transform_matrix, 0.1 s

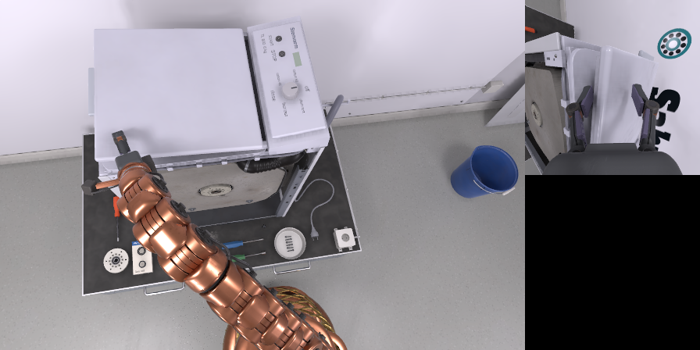R 632 413 1231, 78 30 -55, 55 9 83, 63. Camera 240 200 2045, 32 -13 -94, -16 -98 8
matrix: -0.299 0.555 0.777 0.632 0.949 0.086 0.303 0.413 0.101 0.827 -0.552 1.231; gripper: 0.063

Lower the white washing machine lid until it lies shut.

matrix: -0.296 0.584 0.756 0.624 0.954 0.140 0.266 0.415 0.049 0.800 -0.598 1.219; gripper: 0.062
